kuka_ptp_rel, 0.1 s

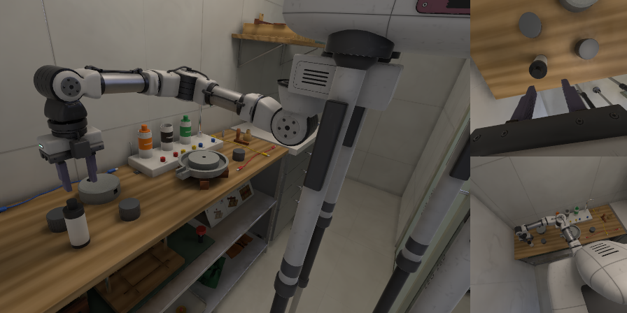R joints -3 97 -85 94 97 -95 98, 584 411 991, -1 -1 -100, -2 -100 1, 46. Torso joints 658. Base. Camera 28 635 1325, 47 -77 -43, -82 -56 10

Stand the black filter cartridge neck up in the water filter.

PTP_REL {A1 0.01, A2 -0.04, A3 -0.02, A4 -0.06, A5 -0.01, A6 0.01, A7 -0.08}
SET_base({forward 0.1, left 7.8, turn_left 0.06})
